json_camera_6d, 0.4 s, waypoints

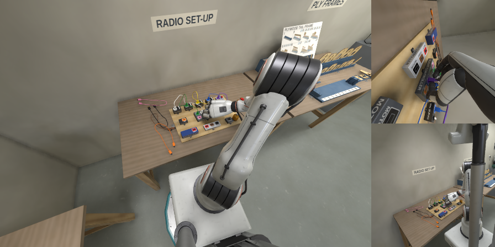R 163 -80 884, -28 -10 95, -94 21 -25, 8, tips 24 46 154, 25 88 157, 9 63 101, -14 57 89, -31 57 79. Base. Camera 715, 0 -58 -81
{"arm": {"position": [0.163, -0.080, 0.884], "rotation": [0.176, 0.972, 0.158, -0.944, 0.212, -0.253], "gripper": 0.008, "thumb": [0.024, 0.046, 0.154], "index": [0.025, 0.088, 0.157], "middle": [0.009, 0.063, 0.101], "ring": [-0.014, 0.057, 0.089], "little": [-0.031, 0.057, 0.079]}, "base": [0.000, 0.000, 0.000]}

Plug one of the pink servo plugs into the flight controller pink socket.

{"arm": {"position": [0.175, -0.070, 0.848], "rotation": [0.176, 0.972, 0.158, -0.944, 0.212, -0.253], "gripper": 0.008, "thumb": [0.024, 0.046, 0.155], "index": [0.025, 0.088, 0.157], "middle": [0.009, 0.062, 0.105], "ring": [-0.014, 0.057, 0.094], "little": [-0.031, 0.056, 0.084]}, "base": [0.000, 0.000, 0.000]}
